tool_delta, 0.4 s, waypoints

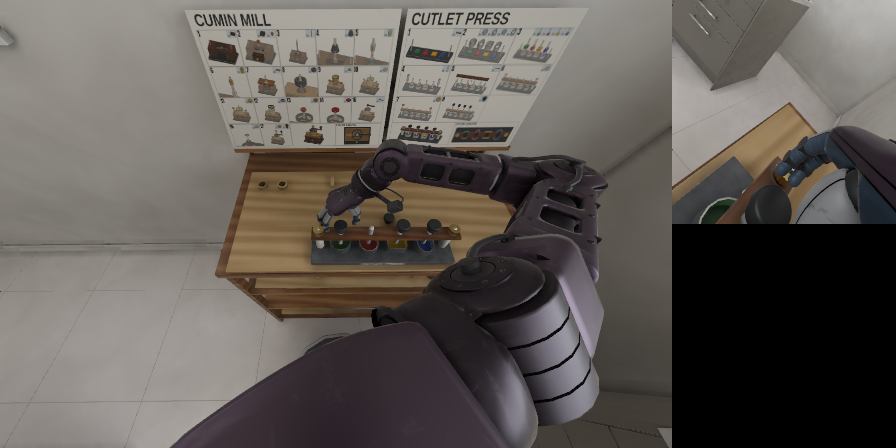R 11 467 300, 0 100 0, -98 0 -18, 56, tips 13 5 104, 20 74 105, 5 74 105, -8 34 54, -18 33 49. Base. Head -30 57. Camera 610, 0 84 54, 100 0 0

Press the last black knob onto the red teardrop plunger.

R482454477500500500500t500501500i500500500m500501500r500500502l500500500 B500500500
